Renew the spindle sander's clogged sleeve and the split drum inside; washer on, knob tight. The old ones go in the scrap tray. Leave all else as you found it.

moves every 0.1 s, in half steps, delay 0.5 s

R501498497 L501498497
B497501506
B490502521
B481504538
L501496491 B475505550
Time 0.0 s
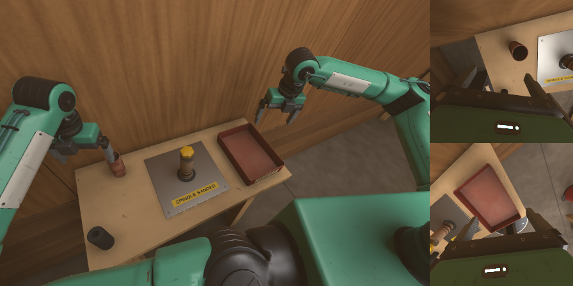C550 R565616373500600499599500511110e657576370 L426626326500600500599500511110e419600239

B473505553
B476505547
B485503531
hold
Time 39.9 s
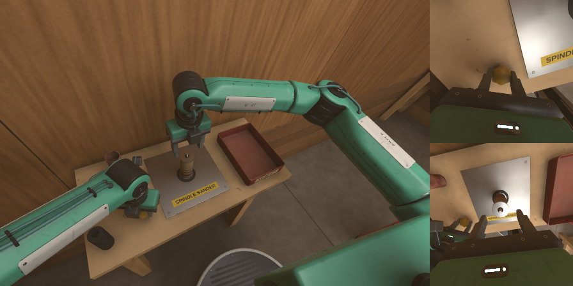C550 R494623340501600500588499548068e585578355 L463658302500600500600500493039e417576227

hold
hold
R502506499 L504488499501494502500e500502500
R502516499 L504472499501486502500e501502496
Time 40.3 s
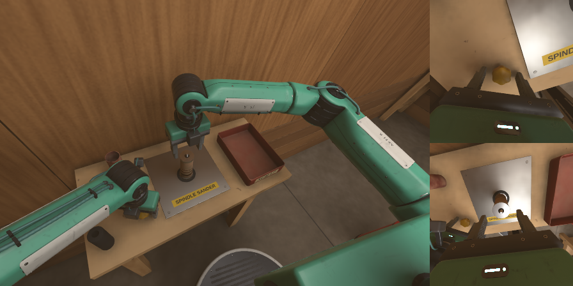C550 R493624339500600500588500548068e585578355 L463659302500600500600500491068e417576227

R502526499 L501448497500480500500e501500485
R502530499 L498426494500476500500e500504475
R504526499 L491410486500476500500e503508465
R502516499501498502460e500506500 L482404478500474500500e503518457
R502506499500498500460 L469410464500474500500
R502498499500500500460 L456424449500474500500
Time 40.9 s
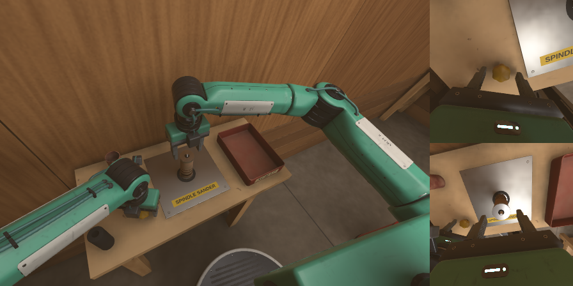C550 R493626340500600500588500548068e585580355 L463656302500600500600500497068e417577226

R503498497500500500460 L444450438498474501500
R504498499500500500490 L440474433498474501500
R504498499500500500490 L449496441498474501500e521594449
R502498499500500500490 L462510456498474501500
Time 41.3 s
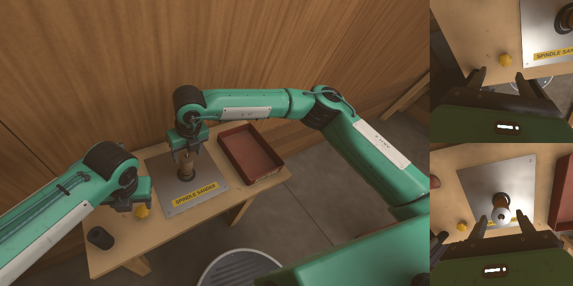C550 R493632340500600500587500549055e585582356 L460637299500600501599500516068e418580218

L479516473498478501500
L489516487499484503500
L496512495501490502500
L501506497
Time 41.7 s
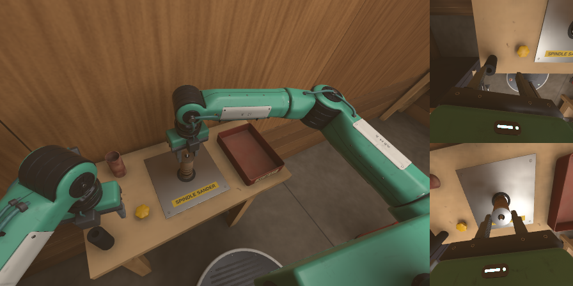C550 R493632340500600500587500549045e585582356 L448628286500600501594499534068e420599204

L504502499
hold
hold
hold
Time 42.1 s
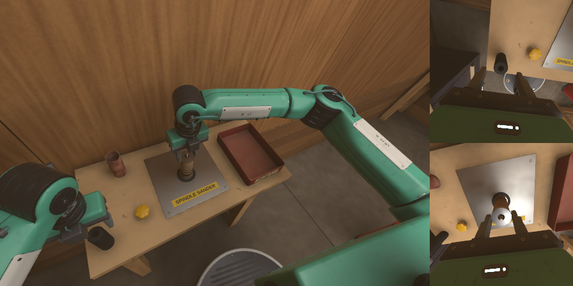C550 R493632340500600500587500549045e585582356 L444631282500600500588500547068e423610198

R503486497
R503474497
R504452499
R508440498
R523448488
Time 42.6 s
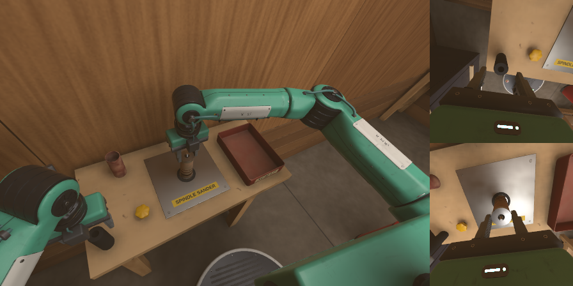C550 R493632340500600500587500549045e585582356 L444632282500600501588500548068e424611198

R542470480
R558504471
R568534465
R568560465
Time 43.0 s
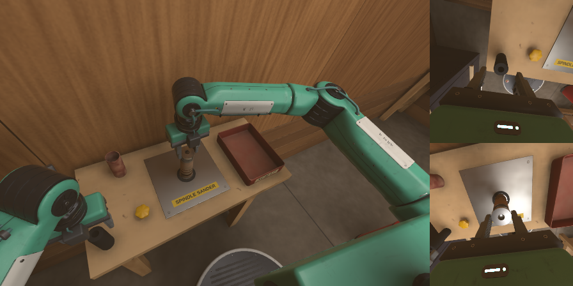C550 R493625340500600500587500549045e585579355 L444632282500600500588500548068e424611198

R563574469
R553584474498500501500
R543588477
R532588483
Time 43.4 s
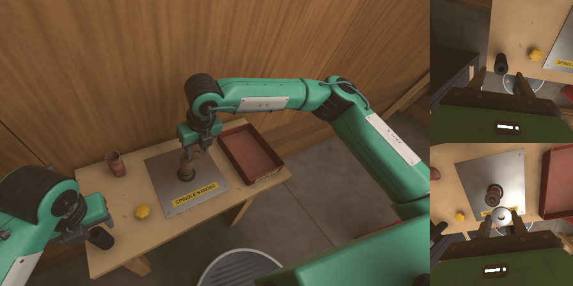C550 R501620336500600501587500549045e591576358 L444632282500600501588500548068e424611198

R522582489
R513566494
R506548498
R502528499
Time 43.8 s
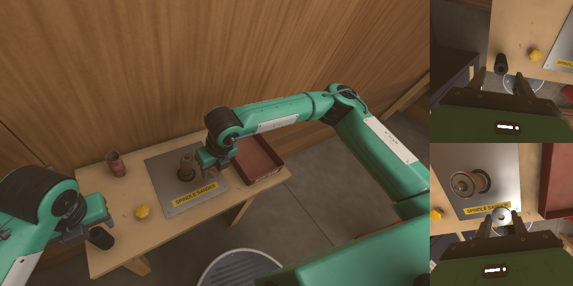C550 R515638329500600500587500548045e601584363 L444632282500600501588500548068e424611198

R502516499500500500523
R503506497
hold
R502498499
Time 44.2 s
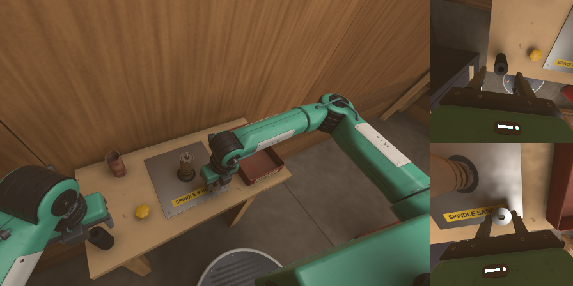C550 R518655327500600500588500548045e604594365 L444632282500600501588500548068e424611198

hold
hold
hold
R502488499
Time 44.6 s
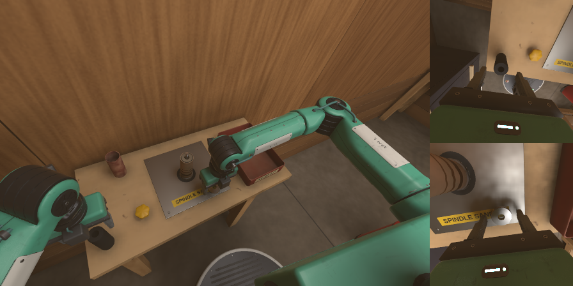C550 R518658327500600500588500548068e603596364 L444632282500600501588500548068e424611198

R502472499
R498450501
R492430502
R480414509
R467408515
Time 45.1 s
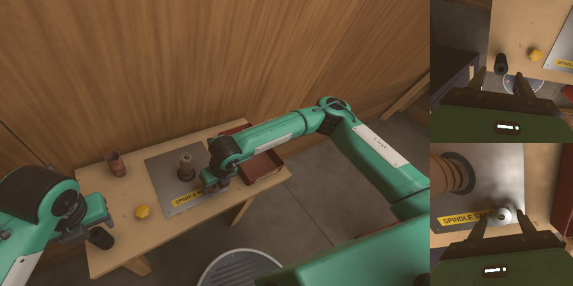C550 R518658327500600500588500548068e603596365 L444632282500600501588500548068e424611198

R451414522
R440426528
R431446533
R428472536
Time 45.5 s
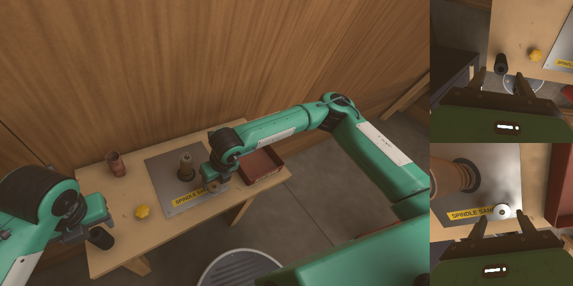C550 R517649328500600500588500548068e603591364 L444632282500600501588500548068e424611198

R440506530503500501500
R458536520
R480552511
R497550503
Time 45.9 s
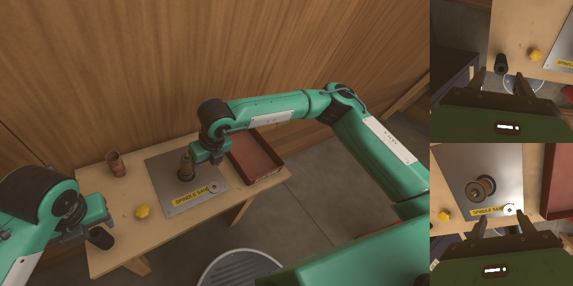C550 R507631332500600500587500549068e596582361 L444632282500600501588500548068e424611198

R502538499
R504524499500500500471
R503512497 L501498497
R502506499
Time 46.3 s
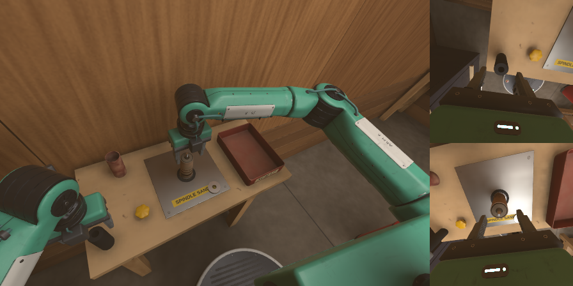C550 R494631339500600500587500549068e586582356 L444632282500600501588500548068e424611198

R502502499
hold
hold
hold
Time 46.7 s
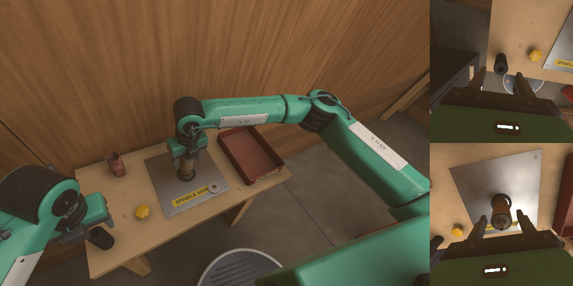C550 R493640339500600500587500549064e585586356 L444632282500600501588500548068e424611198

hold
R502488499
R502472499
R502442499
R501416497
R501398497
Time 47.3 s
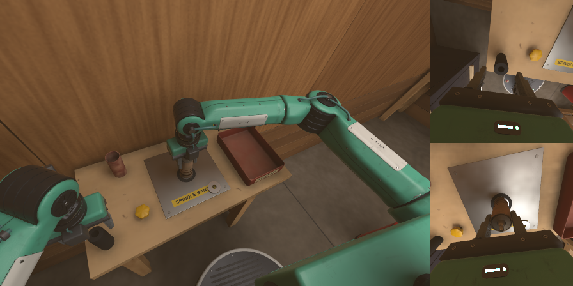C550 R493641339500600500587500549042e585587356 L444632282500600501588500548068e424611198

R501392497
R502402499
R506420500
R527448504
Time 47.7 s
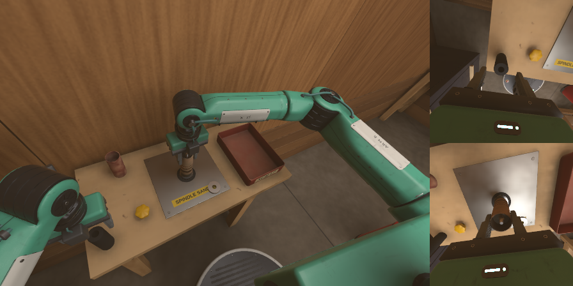C550 R493632339500600500587500549042e585584356 L444632282500600500588500548068e424611198

R549474509500502500500
R576502519
R594520524
R605534525
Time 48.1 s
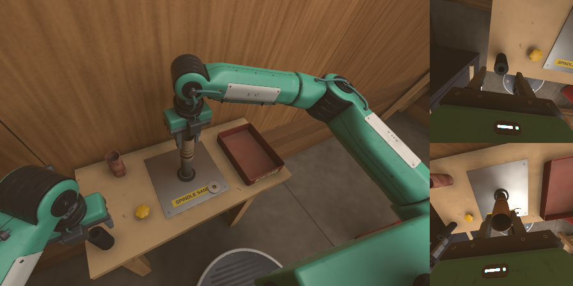C550 R493612339500600500587500549042e584572354 L444632282500600501588500548068e424611198

R604540523
R602542523
R602544523
R602546523
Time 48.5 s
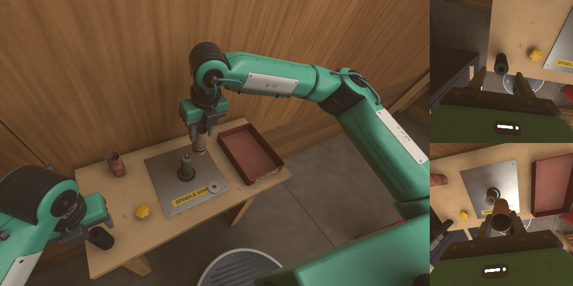C550 R505608342500600500588500548042e593569357 L444632282500600501588500548068e424611198

R600548524
R596550523
R591550521
R577544517
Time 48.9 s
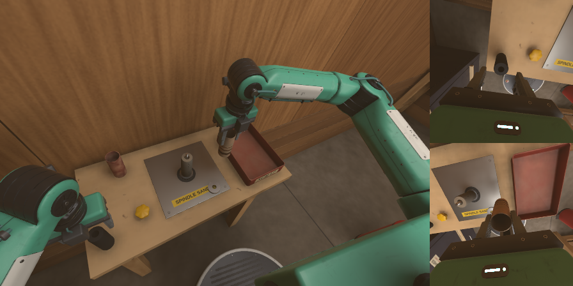C550 R527617348500600500588500548042e614575366 L444632282500600501588500548068e424611198

R559536512
R536526507
R520520504
R511512501
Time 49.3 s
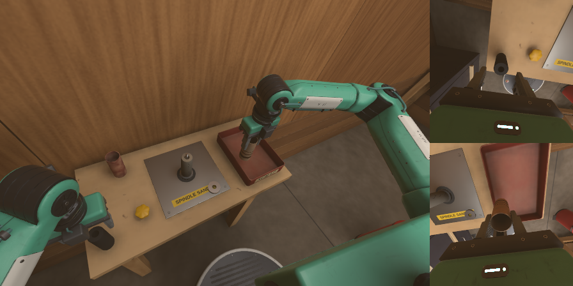C550 R545626353500600500588500548042e636583369 L444632282500600501588500548068e424611198

R504508501
R502502499
hold
hold
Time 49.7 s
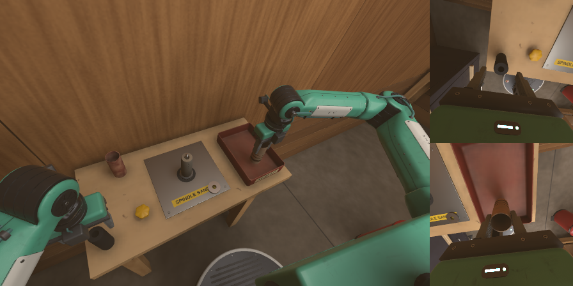C550 R558635356500600501588500548042e649588369 L444632282500600501588500548068e424612198

R502506499
R502516499
R504522499498498501500
R503520497
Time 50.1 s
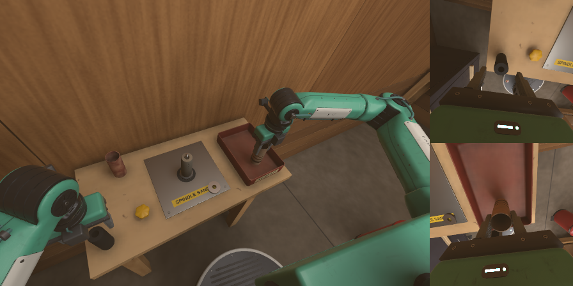C550 R559637356500600500588500548042e651590369 L444632282500600501588500548068e424612198

R501516497
R502512499500500500526
R502506499
hold
hold
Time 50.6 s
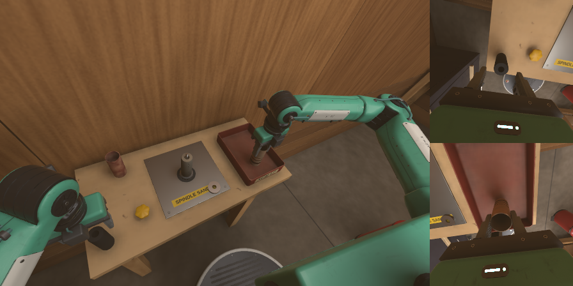C550 R559640356500600500588500548042e651591369 L444632282500600501588500548068e424611198

hold
hold
R502486499 L502510499
R502472499 L500524500
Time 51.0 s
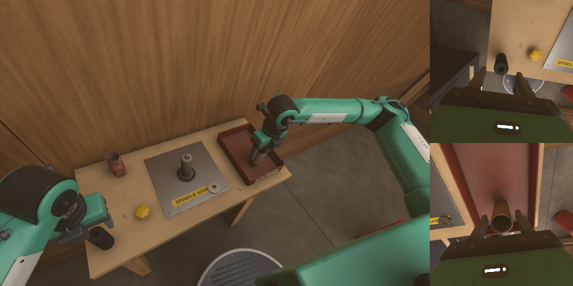C550 R559643356500600499587500549068e651593369 L444632282500600501588500548068e424612198

R499446498 L502538499
R492426496 L502546499
R472416490e463448502 L501540497
R449416485 L501526497500500500460
R428428479502502499500 L502514499500500500460
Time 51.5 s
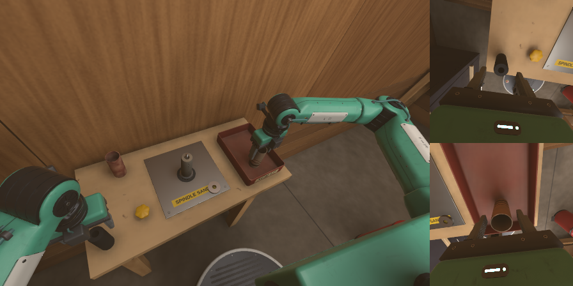C550 R559641356500600499587500549068e651593369 L444634282500600500588500548068e424612197

R415446477 L502508499500500500460
R405462474 L502502499500500500460
R403474473
R400486472
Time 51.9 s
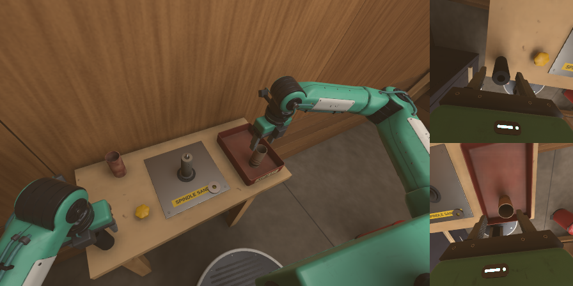C550 R554626355500600500587500549068e647585369 L444643282500600500588500548068e426615195

R398496472
R398508472
R401518474
R406532476
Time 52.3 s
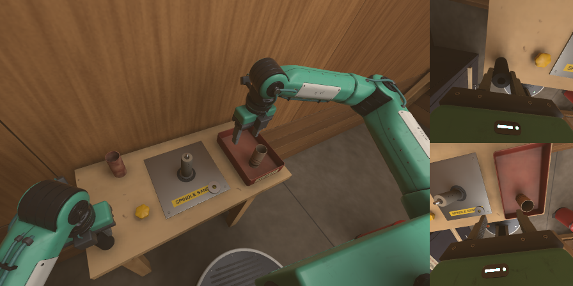C550 R538616351501600500588500548068e627576368 L444644282500600500588500548037e426616195

R413546478
R431566481
R453578486501498504500
R477576495
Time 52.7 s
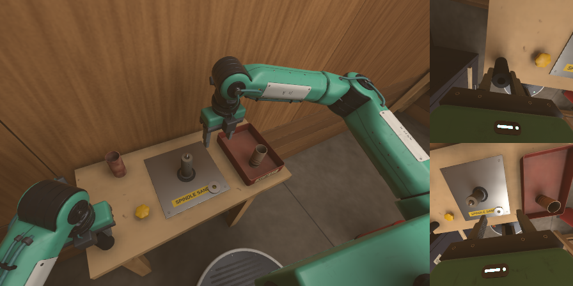C550 R513615344501600499588499548068e605575363 L444644282500600500588499548037e426616195

R493562498
R502542499
R504526499500500500460
R504514499502500499460
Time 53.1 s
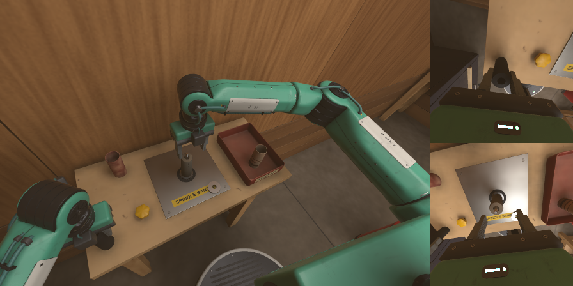C550 R495627339501600499588499548068e587579357 L444644282501600500588499548037e426616195

R502508499500500500460
R502502499500500500460
R502500499500500500490
R502500499500500500490
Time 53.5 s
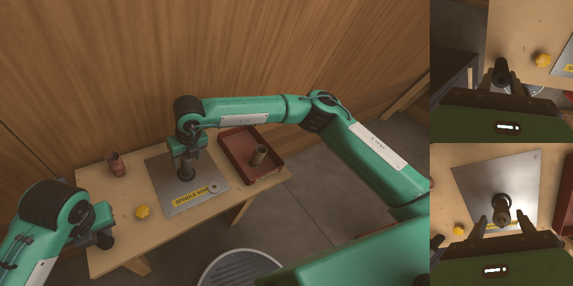C550 R493638339500600500587500549068e585586356 L444644282500600500588500548037e426616195

R502500499500500500490
hold
hold
hold
R502488499
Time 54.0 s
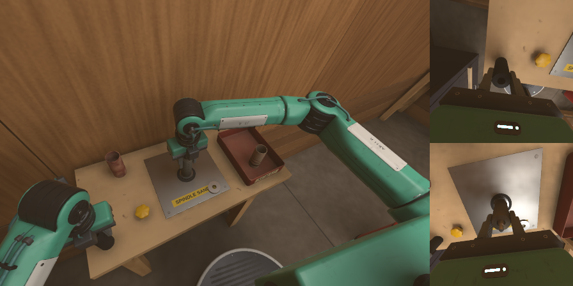C550 R493640339500600500587500549037e585587356 L444644282500600500588500548037e426616195

R502472499 L501500497
R501442497 L501490497
R501416497 L504476501
R501398497 L518460515
R502390499 L531450532
R502398499 L547444552
R504412501 L559442565
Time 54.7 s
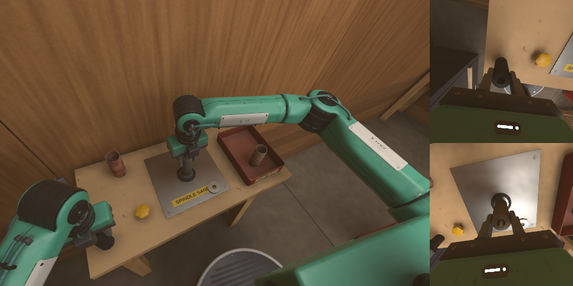C550 R493637339500600500587500549037e585586356 L444644282501600500588499548037e426616195

R523440512 L565444571
R545466523 L568446572e496352590
R569496538 L570450574e508372596
R584518550500502500500 L571452576
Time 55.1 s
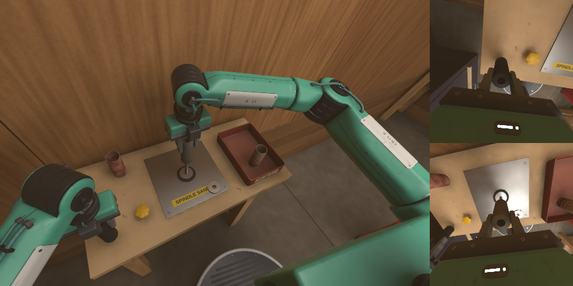C550 R493616339501600500587500549037e584575354 L448636287500600500588500548037e422608200

R589534553 L569454576
R590538550 L569454576
R588542549 L569456574501502497500
R586546550 L569458574e543438593
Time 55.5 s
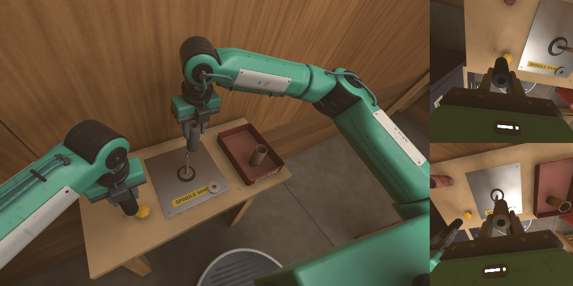C550 R497605342500600500587500549037e588569355 L458626300499600500587501549037e418575217

R586550550 L569464574e548448594
R585550548 L568470572e548456589
R583552547 L558478561
R578550544 L544488545
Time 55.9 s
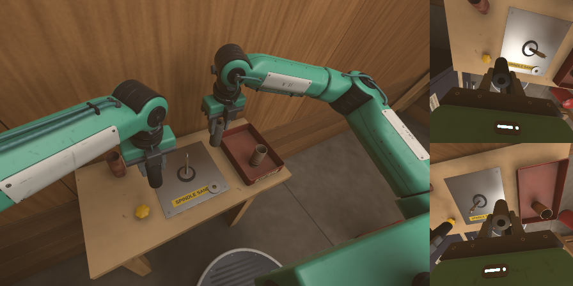C550 R518613355500600500588500548037e607574364 L474615318499600500587501549037e424552238

R562546536 L525500525
R547536527500498500500 L512510511
R530528515 L503510501
R517518507 L501506497
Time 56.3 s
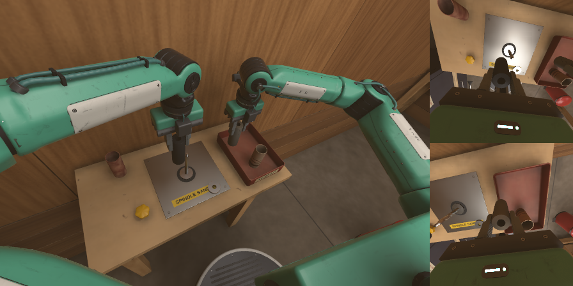C550 R536624366500600500588500548037e626581369 L488608334500600500587500548037e434539258

R506510500
R502506499
hold
hold
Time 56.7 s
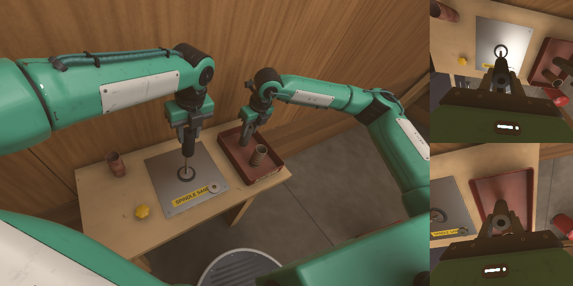C550 R548634373500600500587500549037e640587370 L492609340500600500588500548037e439536266

hold
R501506497 L496504501
R501516497 L493512504
R501522497 L497518503
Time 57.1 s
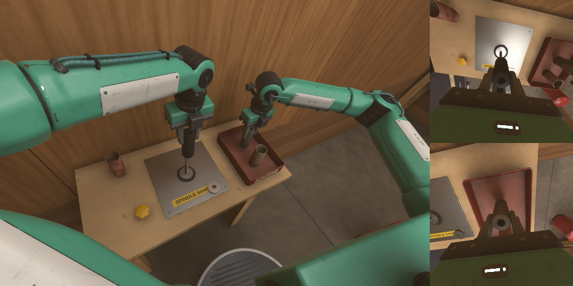C550 R549637374500600500587500549037e642589369 L492610340500600500588500548037e439537266

R502522499 L500524500
R504516499 L503530497
R503512497500500500531 L503536497
R501506497 L501550497e494524521
L501564497
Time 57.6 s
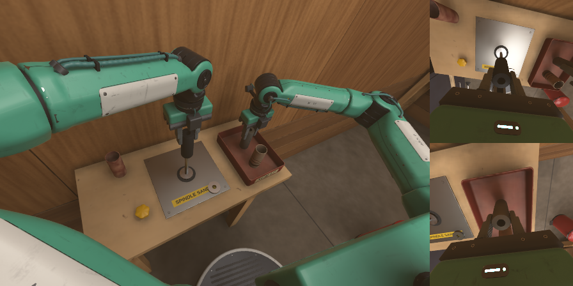C550 R549638374500600500587500549037e642590369 L491611340500600500588500548037e439537266

L502570499
L500570500
L500560500
L500548500
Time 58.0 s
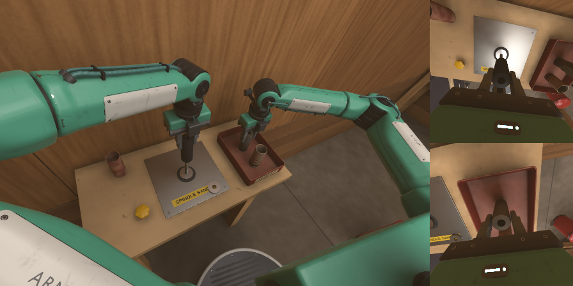C550 R549642374500600500587500549052e642592369 L491618340500600500587500548037e439539268

L500534500
L500520500497500499532
L500510500
hold
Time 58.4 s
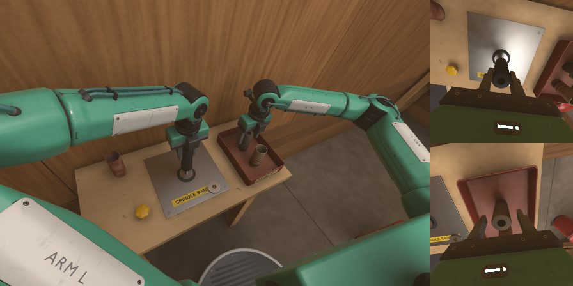C550 R549643374500600500587500549068e642593369 L491631340499600501588500548037e438544273

hold
L501496497
hold
hold
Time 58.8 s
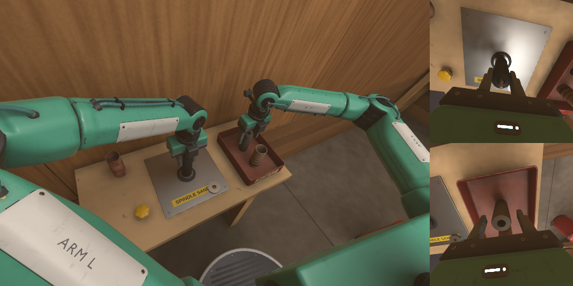C550 R549643374500600500587500549068e642593369 L491640340499600501588500548036e438546276

hold
R502486499 L502486499
R501472497 L501472497e498498492
R501448496 L499448498e497492484
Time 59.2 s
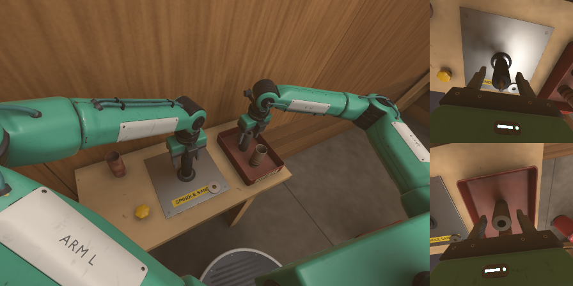C550 R549643374500600500587500549068e642593370 L491641340500600500588500548068e438547276

R494434489 L493430498
R479436467e477460499 L472420497
R464454442e458466499 L446426495
R452476423e445482499 L420446495
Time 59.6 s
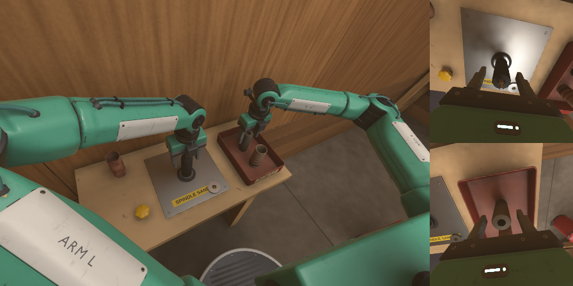C550 R549641374500600500587500549068e642592370 L491639340500600500588500548068e438546276

R444496413e434496498 L404468496
R443516409 L398488496
R443526409 L399500493
R446536412 L401512493501500502500
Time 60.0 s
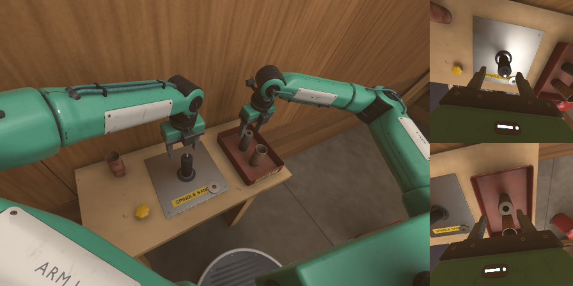C550 R546629369500600500587500549068e640585369 L487625340500600500588500548068e436543269

R449542416 L401518494e475538470
R452550423 L406526495
R456556430 L414530494
R470554447 L434532496
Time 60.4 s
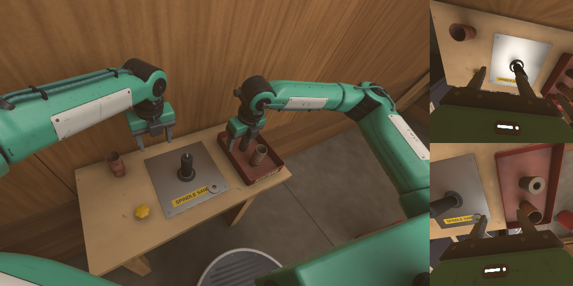C550 R534629351500600501587500549068e627583369 L466619339501600500588499548068e430547257

R482548464 L455530498
R493536484 L477522499
R499526492 L491516499
R501514497 L499512498
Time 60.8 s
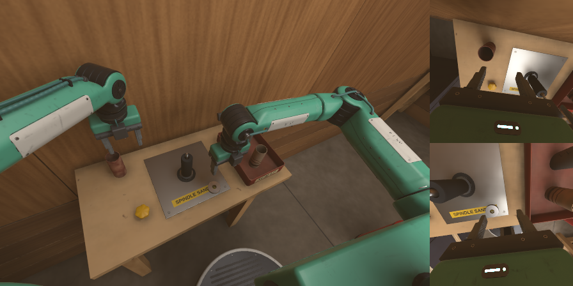C550 R522640334501600501587499549068e611587367 L445624338501600500588499548068e424554249

R502506499 L503506497
R502502499
hold
hold
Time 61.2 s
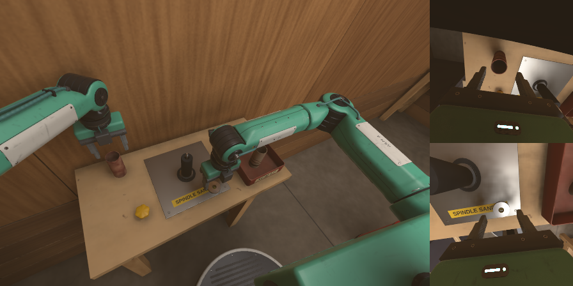C550 R518648327500600500587499548068e603593365 L436630337500600500588500548068e423558247

L502498499
hold
R502506499 L497504499
R503514501 L494510500
